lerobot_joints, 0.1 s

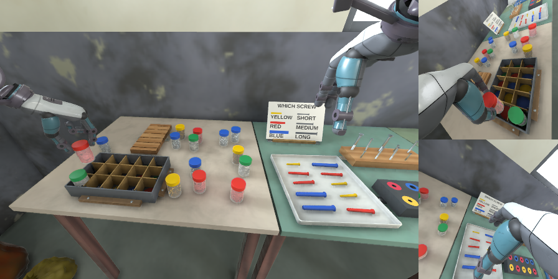R joints 138 47 -73 121 75 -97 70, 670 -116 306, 0 0 -100, 100 0 0, 119, tips 21 -14 152, 30 130 154, 6 130 155. L joints -35 77 85 114 104 -70 -21, 542 561 151, -1 1 -100, -85 52 1, 23, tips 21 -27 153, 23 -85 155, 9 -55 79. Torso joints 287. Camera 260 28 456, 79 27 -55, 32 -95 0
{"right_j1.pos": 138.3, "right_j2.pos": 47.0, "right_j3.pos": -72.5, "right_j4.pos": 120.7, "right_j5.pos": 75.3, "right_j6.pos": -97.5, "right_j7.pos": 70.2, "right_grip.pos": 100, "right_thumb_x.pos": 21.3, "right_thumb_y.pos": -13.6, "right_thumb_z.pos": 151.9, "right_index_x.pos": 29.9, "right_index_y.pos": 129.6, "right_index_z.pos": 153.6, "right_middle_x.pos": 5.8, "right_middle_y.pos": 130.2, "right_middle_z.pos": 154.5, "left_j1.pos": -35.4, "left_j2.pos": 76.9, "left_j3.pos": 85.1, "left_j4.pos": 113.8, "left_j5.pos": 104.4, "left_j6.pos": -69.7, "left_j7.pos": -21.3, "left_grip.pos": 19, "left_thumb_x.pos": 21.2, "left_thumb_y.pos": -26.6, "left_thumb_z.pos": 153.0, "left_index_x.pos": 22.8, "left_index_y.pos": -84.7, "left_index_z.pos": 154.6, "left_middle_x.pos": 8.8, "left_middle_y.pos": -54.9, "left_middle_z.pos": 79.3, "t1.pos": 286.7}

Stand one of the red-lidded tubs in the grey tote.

{"right_j1.pos": 138.3, "right_j2.pos": 47.0, "right_j3.pos": -72.5, "right_j4.pos": 120.7, "right_j5.pos": 75.3, "right_j6.pos": -97.5, "right_j7.pos": 70.2, "right_grip.pos": 100, "right_thumb_x.pos": 21.2, "right_thumb_y.pos": -13.5, "right_thumb_z.pos": 151.9, "right_index_x.pos": 30.0, "right_index_y.pos": 129.5, "right_index_z.pos": 153.6, "right_middle_x.pos": 5.7, "right_middle_y.pos": 130.2, "right_middle_z.pos": 154.5, "left_j1.pos": -36.2, "left_j2.pos": 76.4, "left_j3.pos": 82.0, "left_j4.pos": 114.0, "left_j5.pos": 103.5, "left_j6.pos": -66.5, "left_j7.pos": -22.5, "left_grip.pos": 6, "left_thumb_x.pos": 22.6, "left_thumb_y.pos": -45.1, "left_thumb_z.pos": 149.4, "left_index_x.pos": 25.4, "left_index_y.pos": -66.7, "left_index_z.pos": 150.1, "left_middle_x.pos": 8.8, "left_middle_y.pos": -54.9, "left_middle_z.pos": 79.2, "t1.pos": 286.6}
